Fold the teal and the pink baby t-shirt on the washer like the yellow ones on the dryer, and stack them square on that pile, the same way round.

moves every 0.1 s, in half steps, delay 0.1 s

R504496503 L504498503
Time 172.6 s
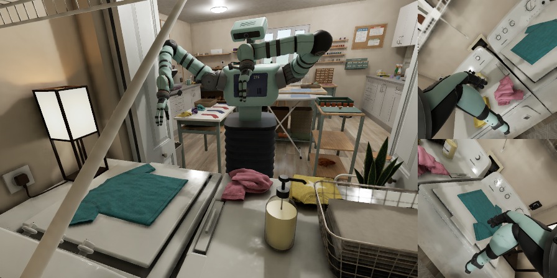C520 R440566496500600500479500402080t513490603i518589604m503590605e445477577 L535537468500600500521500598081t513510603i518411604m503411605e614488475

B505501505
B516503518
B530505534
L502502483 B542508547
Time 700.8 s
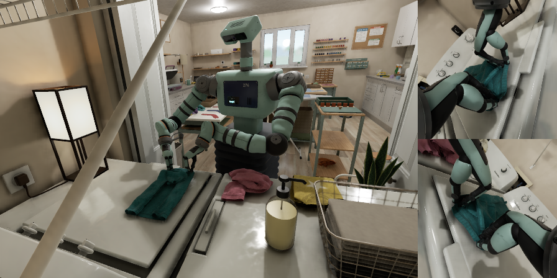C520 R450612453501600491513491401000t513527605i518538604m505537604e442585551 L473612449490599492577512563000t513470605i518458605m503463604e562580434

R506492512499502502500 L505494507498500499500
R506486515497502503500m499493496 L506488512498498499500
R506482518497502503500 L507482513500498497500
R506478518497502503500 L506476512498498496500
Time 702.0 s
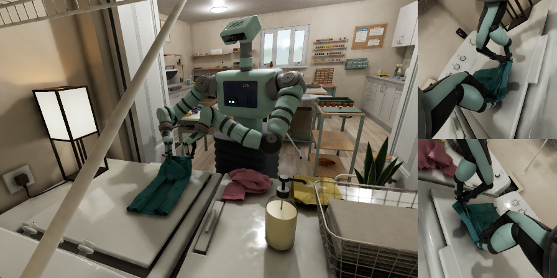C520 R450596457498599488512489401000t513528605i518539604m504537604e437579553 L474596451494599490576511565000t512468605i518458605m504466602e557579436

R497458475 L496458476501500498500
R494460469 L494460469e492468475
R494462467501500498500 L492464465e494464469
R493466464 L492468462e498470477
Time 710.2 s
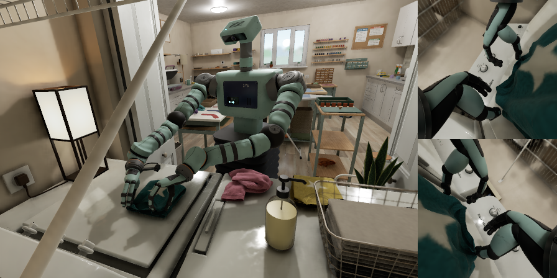C520 R429603385488584447515448416039t512514604i517566605m504566605e457565494 L456604379473584452569551551039t512486604i518435605m503435606e556568427

R500466510510500498500m500503500 L507466503508504493500
R500466510510500498500 L509468502509506492500
R500466513511500496500 L509470502512506492500
R500472516513498497500 L509474508512506492500
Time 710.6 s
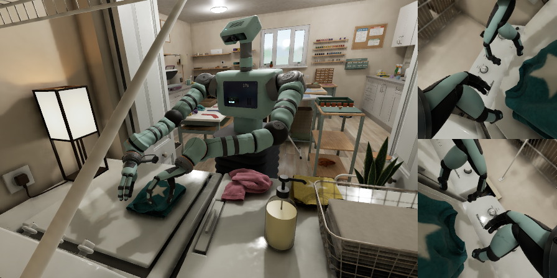C520 R429597386490587453514454412048t512509604i517570605m503570605e453564496 L457598379477588458573544552048t512491604i518431605m503430606e558564424

R501474518514498499500 L511474512512508492500
R501476524514496499500 L513474519513510493500e512472482
R502476530514496499500 L516476521513512493500
R505478535514496499500 L516478528513512490500
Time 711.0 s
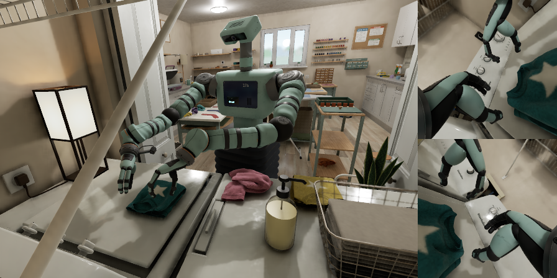C520 R428593391492592462515463408048t512509604i517570605m503570605e449561498 L459593382480593468579534551048t512491604i518431605m503430606e560559420

R504480539515496497500 L516480534513510490500
R504480542515496497500 L517480537515510491500
R506482546515496497500 L518482541515510491500
R507486549514496499500 L520484542515510491500
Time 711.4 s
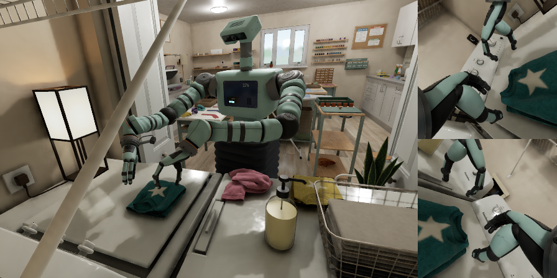C520 R429589399494596472517474405048t512509604i517570605m503570605e445561503 L463589389484597480585524547048t512491604i518431605m503430606e563555417

R507486549513496497500 L518486545513510493500
R508488550513496497500 L518490545512510492500
R509490549513496497500 L518492545512508492500
R509494546511496499500 L516492544511508493500
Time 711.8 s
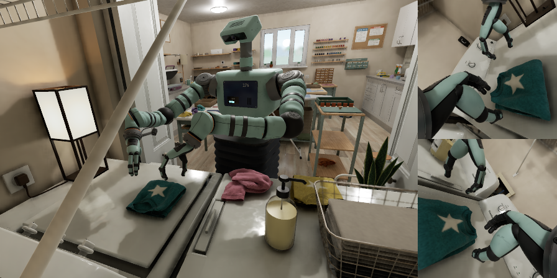C520 R430587410496598482519483403048t512509604i517570605m503570605e440563510 L467587399489599490589514543048t512491604i518431605m503430606e566554415

R507494542510498498500 L516494541509508495500
R508496538508498496500 L515496535507506495500
R508496532507498498500 L512498530507504495500
R505496519 L508498519
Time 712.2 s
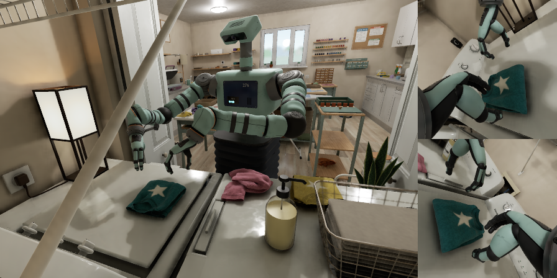C520 R432587419498599488521489403048t512509604i517570605m503570605e436564516 L470587408493600496592508539048t512491604i518431605m503430606e568554414

hold
hold
hold
hold
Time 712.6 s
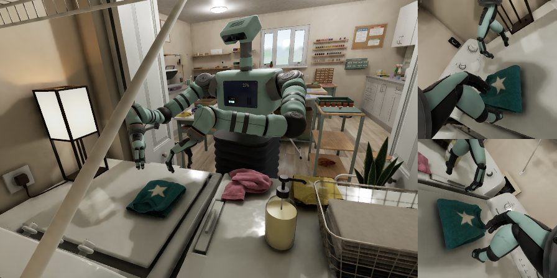C520 R432587421498599489521490403048t512509604i517570605m503570605e435564517 L470587409494600498592507538048t512491604i518431605m503430606e568554414

hold
R503496500
R501498498
hold
hold
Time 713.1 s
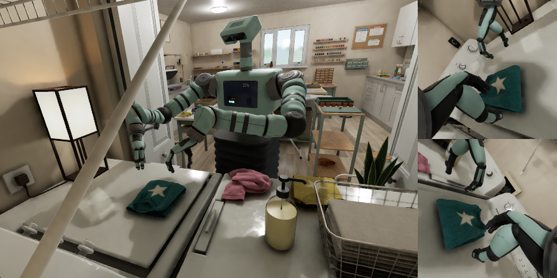C520 R432587420498599489521490403048t512509604i517570605m503570605e435564517 L470587409493600498592507538048t512491604i518431605m503430606e568554414

hold
E506500
E525499
E553498
E585497
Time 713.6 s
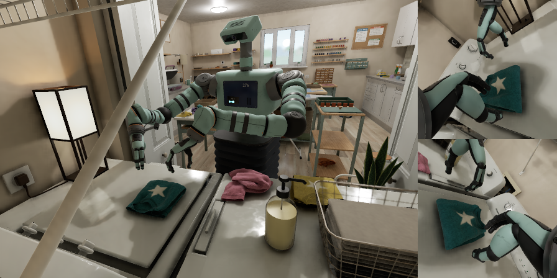C520 R432587420498599489521490403048t512509604i517570605m503570605e435564517 L470587409494600498592507538048t512491604i518431605m503430606e568554414

E614497
E636496
E651495
E655495
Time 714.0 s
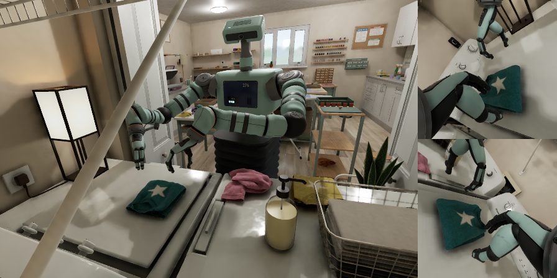C520 R432587420498599489521490403048t512509604i517570605m503570605e435564517 L470587409494600498592507538048t512491604i518431605m503430606e568554414

E651495
E637496
E614497
E585498
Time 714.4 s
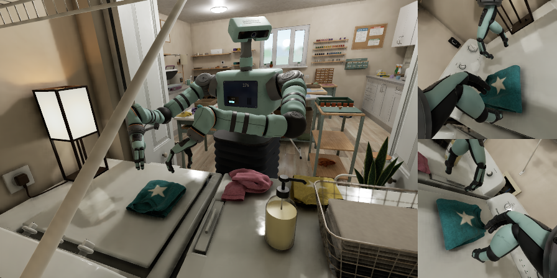C520 R432587420498599489521490403048t512509604i517570605m503570605e435564517 L470587409493600498592507538048t512491604i518431605m503430606e568554414

E551498
hold
hold
hold
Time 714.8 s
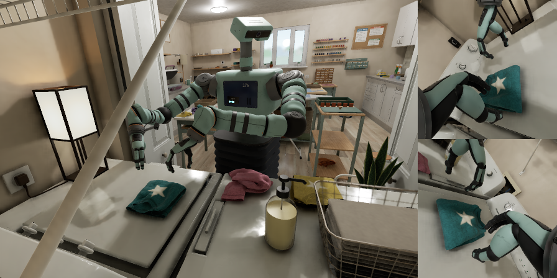C520 R432587420498599489521490403048t512509604i517570605m503570605e435564517 L470587409493600498592507538048t512491604i518431605m503430606e568554414

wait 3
E499500
E486502
E461504
E428507
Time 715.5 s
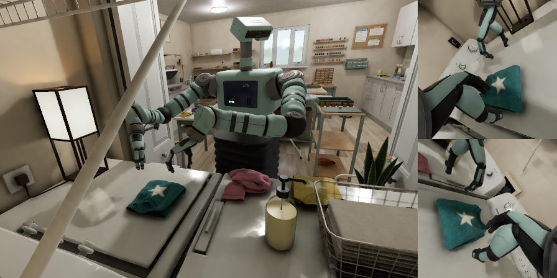C520 R432587420498599489521490403048t512509604i517570605m503570605e435564517 L470587409493600498592507538048t512491604i518431605m503430606e568554414

E397509
E373511
E359512
E356513
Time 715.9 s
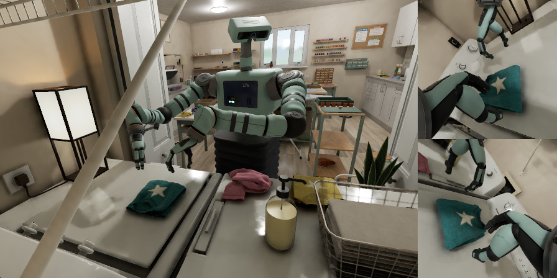C520 R432587420498599489521490403048t512509604i517570605m503570605e435564517 L470587409493600498592507538048t512491604i518431605m503430606e568554414

E367512
E388510
R503496501 E420507
E454504
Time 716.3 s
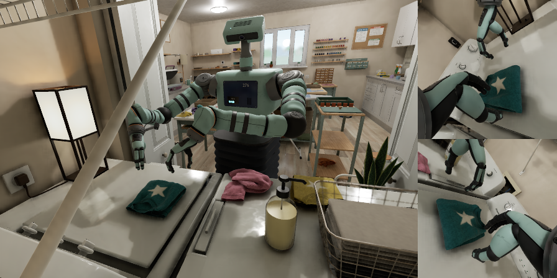C520 R432587420498599489521490403048t512509604i517570605m503570605e435564517 L470587409493600498592507538048t512491604i518431605m503430606e568554414

hold
hold
hold
hold
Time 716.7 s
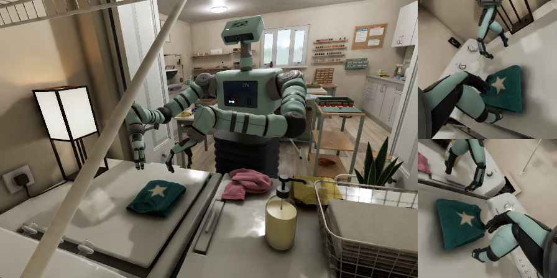C520 R432587420498599489521490403048t512509604i517570605m503570605e435564517 L470587409493600498592507538048t512491604i518431605m503430606e568554414

hold
hold
R508498504502502499500t500505500i500496500m500496500 L502496506500496500500t500495500i500504500m500504500
R513500508i500495500m500495500 L500498510501492502500i500505500m500505500
R517502510501504497500i500495500m500495500 L497500514501490502500t500499500i500502500m500502500
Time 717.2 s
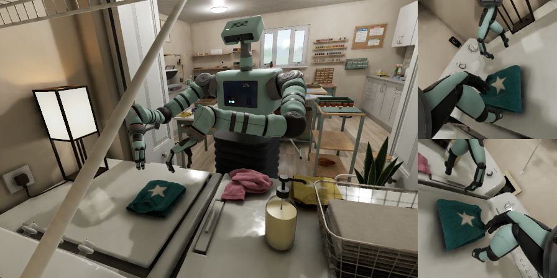C520 R433587420498599490520491403044t512511604i517568605m503568605e435564517 L470587410493600498591507540044t512489604i518433605m503432606e568554414

R520504511502506496500t500504500i500498500m500499500 L497502514501486502500t501493500i500504500m500502500
R521508512502508496500t501511498i500493499m500497499 L499506516501484502500t500499500i500502500m500502500
R521512512502508496500t500502500i500499500m500499500 L499510516501484502500t501494499i500505499m500503499
R521516512502508496500t500497500 L499512516503482501500t500501500i500499500m500501500
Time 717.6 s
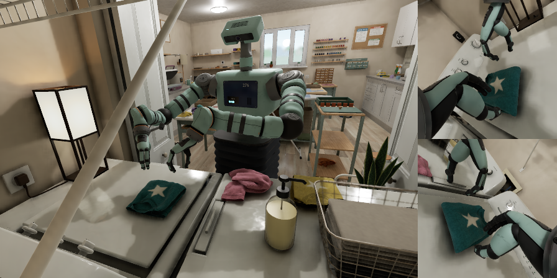C520 R437589423500600491515491402031t513519604i517562604m503564605e436566519 L469588413492600498586507550037t513485604i518436605m503435606e567556415

R520520511501508494500 L499516516503480501500i500499500
R517524510503508493500 L499522513501480502500
R514526510503508493500 L498526511502480503500e490514510
R510528508502508496500 L500528510502480503500
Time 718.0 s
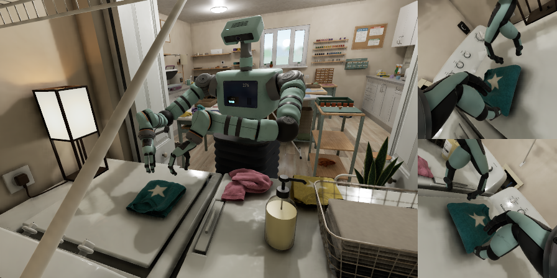C520 R440595425504600493509492401036t513515604i517563605m503564605e437569522 L468593415492600499578507562037t513485604i518436605m503435606e564559418

R508528504502508496500 L501528509501480502500
R506528501502506496500 L502528503501484502500
R504530502 L502530503501488502500
R501532502500502500500 L504534502
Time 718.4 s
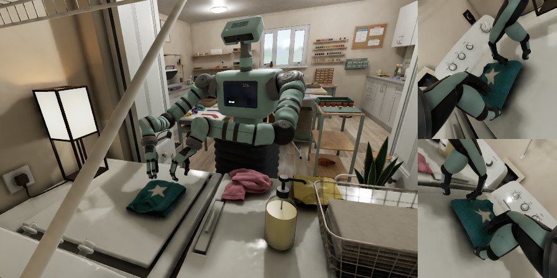C520 R441602426507600494504494400037t513514604i517563605m503564605e438573523 L468600417490600499569507572037t513485604i518436605m503435606e562563420

R503530501 L503536501500498500500
R504528502 L501534502
R501522502 L501528502
R501512502 L503516500
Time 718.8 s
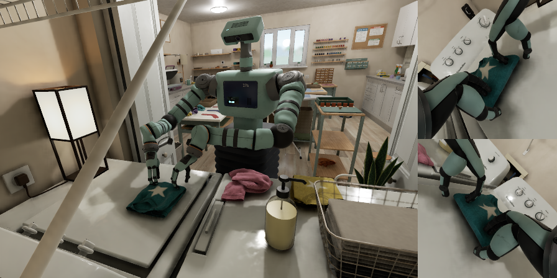C520 R441609426507600494503494400037t513514604i517564605m503564605e440576524 L468608417490600499567507574037t513485604i518436605m503435606e562567423

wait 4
Ri501501501 Lm500501499
L503498501
hold
L503498501m501500500
hold
hold
R500498500
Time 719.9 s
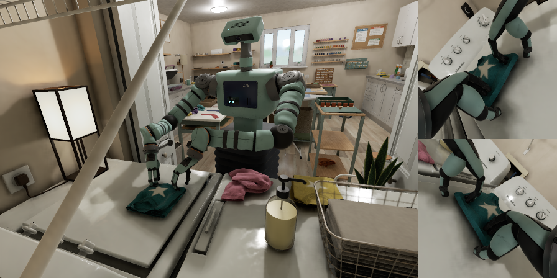C520 R441610426507600494503494400037t513514604i518564606m503564605e441577524 L468610417490600499567507574037t513485604i518436605m504436605e563568423

R502500499 L503500501
Rm500500501 L503502501i500500501m499500501
Ri499500500
Ri499500499 L501500502
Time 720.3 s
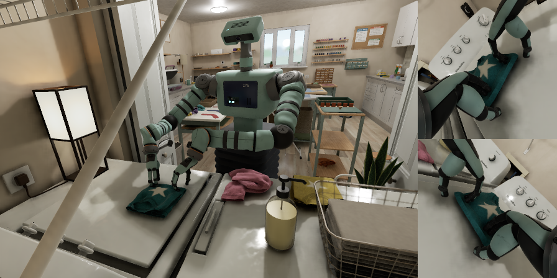C520 R441610425507600494503494400037t513514604i518564606m503564606e441577524 L468610417490600499567507574038t513485604i518435606m503436605e563568423

R501500502 Lm500501500
L501502502
R503500500 Li500500499
Ri500499500m500500499 L503502500
Li500500499
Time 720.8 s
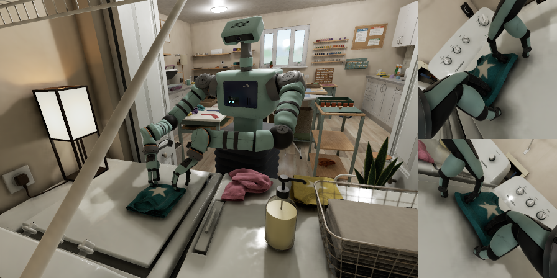C520 R441611425507600494503494400037t513514604i517564605m503564606e441577524 L468611417490600499567507574037t513486604i518436606m503436605e563568424

hold
R501500502
Ri500500501
hold
R503498501
Rm501500501
R503500501i501500500 L503502501
Li500500501
R503502500 L503502500m499500500
L502504499
Rm499501500
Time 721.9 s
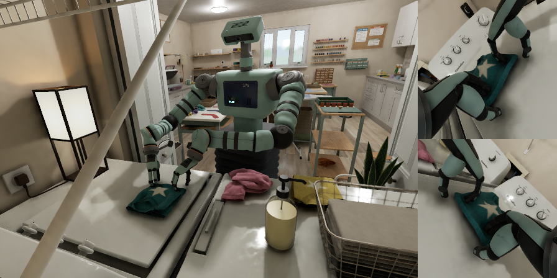C520 R441611425507600494503493400037t513514604i518564606m504564605e441577524 L468611417490599499567507574037t513486604i518436606m503436605e563568424

hold
Ri499500499 L503504500m500499501
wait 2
Rm500500501
Li499500499
Lm500500501
Rt500505500i500497500m500495500 L502502499t500495500i500506499m500505500
R502500499i500496501 L501502497i500504500
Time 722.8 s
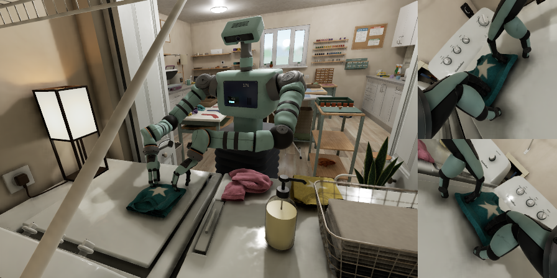C520 R442611425507600494503493400037t513514604i517564605m503564605e441577524 L468611417490599499567508573037t513485604i517436605m503436605e563568424

R501500497m500495500 Li500504500m500505500
R502500496t500503500i500496500m500495500 L499502498t500496500i500504500m500504500
R502500496t500503500i500494500m500495500 L499502498t500496500m500504500
Rt500503500m500495500 L499502498t500496500i500503500m500504500
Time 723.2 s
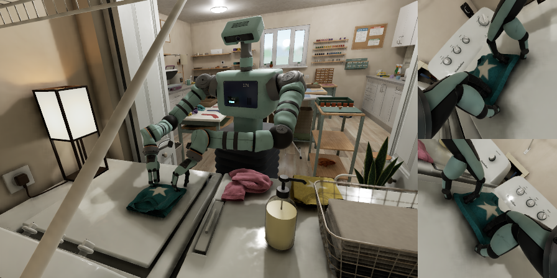C520 R442611425507600494503493400027t513519604i517559605m503558605e441577523 L467611416490599499567508574026t513480604i517441605m503441605e562568424

R501500497t500503500i500495500m500495500 Lt500496500i500504501m500504501
R501500497t500503500i500494500m500495500 L502500499t500496500
R501500497t500503500i500494500m500495500 L501500497t500496500i500505500m500504501
R501500497t500504500i500494500m500495500 L499502498t500496500i500507499m500505500
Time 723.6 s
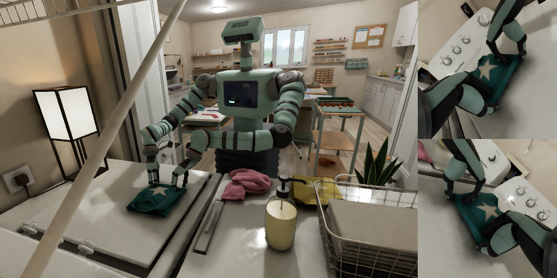C520 R442611424507600494503493400017t513523604i517553606m503553605e442576522 L467611415490599499567508573018t513475604i518445606m503445605e562568424

R502500499i500494499m500495500 L499502498t500496500i500507500m500505500
R502500499t500504500i500493499m500495500 L499502498t500496500m500505500
R501500497t500504500i500494500m500495500 L499502498t499496500i500506500m500504500
R501500497t500504500i500495500m500495500 L499502498t499496500i500507499m500504500
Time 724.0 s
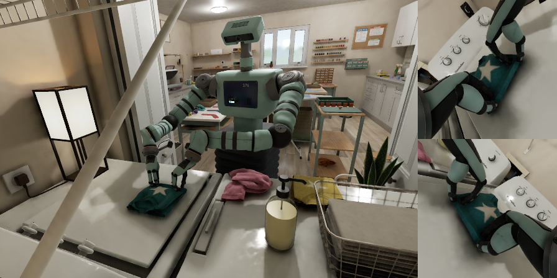C520 R442611423507600494503494400008t513526604i518547606m504547605e442576521 L466611415490600499567507574008t513471605i518451606m503450605e561567424

Rt500505500i500494499m500495500 Lt500495500i500507499m500505500
R500502500t499506500i500493498m500494500 Lt500494500i500507499
Rm500494499 Lt500493499i500506498m500505500
Rt499508499m500499499 Lt499492499i500506498m500500499
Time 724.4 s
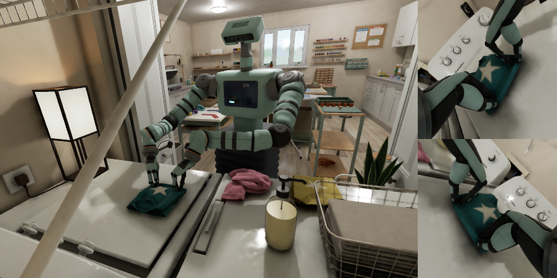C520 R442611422507600494503493400001t513528605i518541605m503543606e442576521 L466611414490599499567507574001t513469606i518457606m503453605e561567424

R501502502t500511497i499496498m500496498 Lt499492499
Rt501519493i498490496m501493497 Lt500489497i499504499m500503499
Rt502526489i498485493m501490496 Lt501482492i498508496m500507498
Lt502476488i498513494m501510497
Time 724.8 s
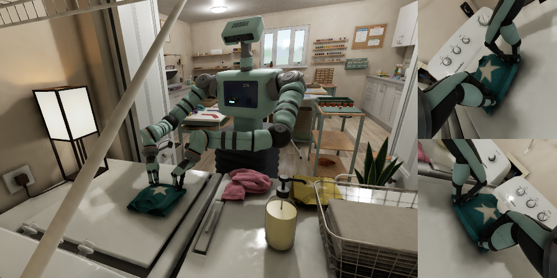C520 R442611422507600494503494400000t513530605i516542605m504541605e442576520 L466611415490600499567507574000t513465606i518459605m503453605e561567424

Ri500484492
Li499514493
Lt505481491
Rm500492496
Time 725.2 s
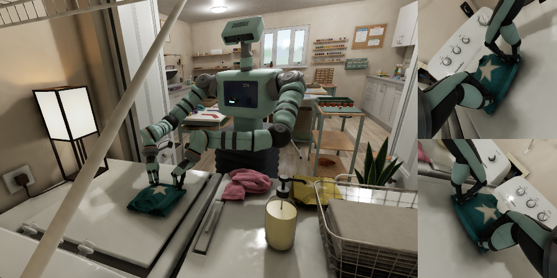C520 R442611422507600494503494400000t513530605i518541605m504540605e442576520 L466611415490600499567507574000t510460603i518461604m504457604e561567424

hold
R500498500i498485493 L502498499
R500490500 L501492497
R499484498 L501486497
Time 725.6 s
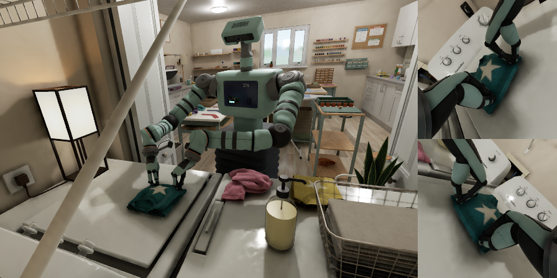C520 R442610422507600494503494400000t513533605i517537604m502540605e442576520 L466611414490600499567507574000t511460603i518461604m504457605e561567424

R499480498t503523490i498488494m502492496 L502482499
R500478500 L500478500
R503478500 L501478502
R503480500i498487493m503491495 L503480500
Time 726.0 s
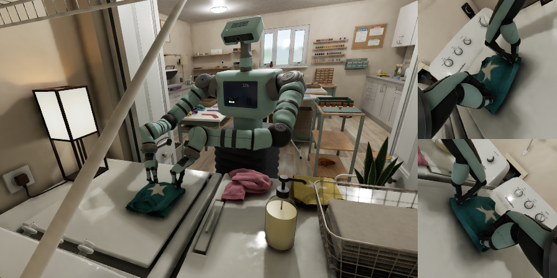C520 R441607422507600494503494400000t511535604i518537604m502540606e441574520 L466607414490600499567507574000t511460603i518461604m504457605e561566423

R503480501 L502480499i498512494
R503484501 L502482499
R503490501
hold
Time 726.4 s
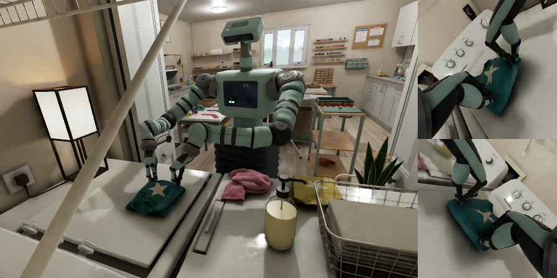C520 R441604422507600494503494400000t511535604i517538604m502540606e440573520 L466604413490600499567507574000t510460603i518461604m504456605e560564422

Li499512494
Lt504484493i499510495m500506497
Lt503493497i500505498m499502499
Lt502500500i502499501m499500500
Lt502500499m499500500
Ri498487493 Li501500500
R503500501t503516493i499492496m502495497 Lt501503500i501497501m500497501
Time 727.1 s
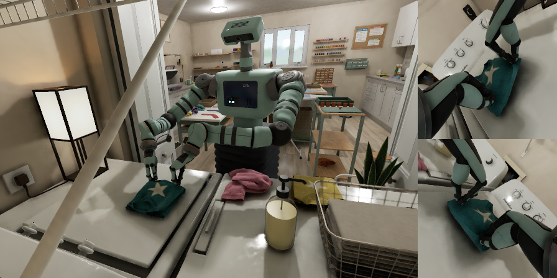C520 R441604422507600494503494400000t511535604i517538604m502540606e440573520 L466604413490600499567507574000t510462604i519459605m503455606e560564422

R501504502t502499498i501508501m501508499 L503500501t501514501i501487502m500488501
R501506502t501482500i501523502m501521500 Lt501523501i502479502m499482501
R502508503t501478501i501524501 L502500503t501522501i501479500m500483500
R502506503i500519500m501515500 Li500484499m501489499
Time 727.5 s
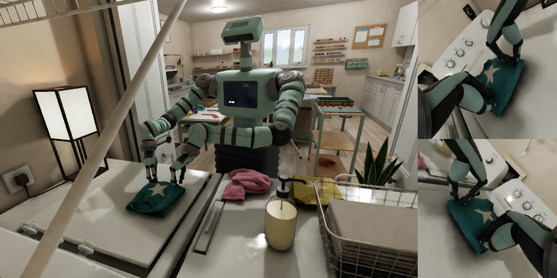C520 R441605422507600494503494400003t512532603i518546605m502548605e440573520 L466605413490600499567507574014t511473604i520449608m502445607e561565423

R502504503m501509499 L503498501i498491498
R503502505498500501500 L503498501i498497498
R505498507496500501500 L503496505497500502500
R504492509494500502500 L506494508494500502500t501500500i499501499
